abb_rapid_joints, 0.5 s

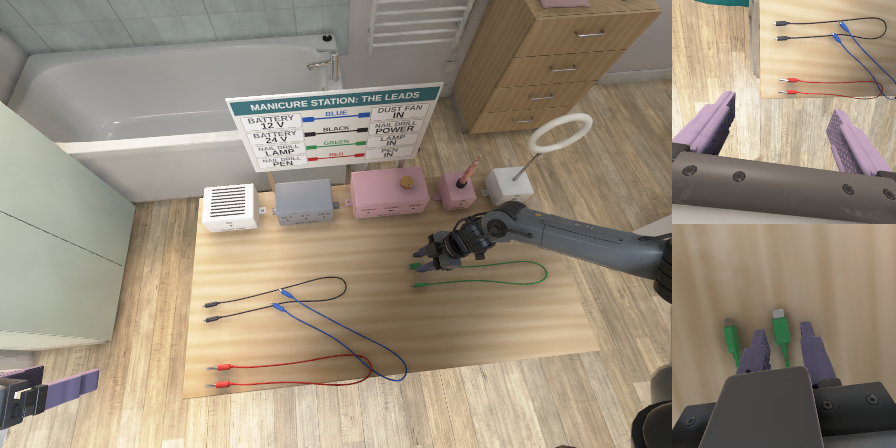R joints 36 63 -79 87 -38 2 27, 383 -335 873, 10 41 -91, 97 -24 0, 34. L joints 105 97 -97 134 -80 11 -72, 328 376 1215, 16 -27 -95, -37 -91 20, 94. Torso joints 696. Base. Head -19 66. Camera 216 -20 1726, 38 -13 -91, -33 -94 0
T_ROB_R: MoveAbsJ [36.3,63.1,-78.9,87.5,-38.3,2.3,26.7], vmax, fine, tool0;
T_ROB_R: g_MoveTo 34.1;
T_ROB_L: MoveAbsJ [105.2,97.2,-97.5,133.8,-79.5,10.9,-71.8], vmax, fine, tool0;
T_ROB_L: g_MoveTo 94.0;
Set_torso [696.3];
Set_base [0.0,0.0,0.0];
Set_head [-19.2,66.0];

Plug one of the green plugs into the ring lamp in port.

T_ROB_R: MoveAbsJ [35.1,62.3,-78.9,86.7,-36.9,1.8,26.9], vmax, fine, tool0;
T_ROB_L: MoveAbsJ [105.2,97.2,-97.4,133.8,-79.6,10.9,-71.8], vmax, fine, tool0;
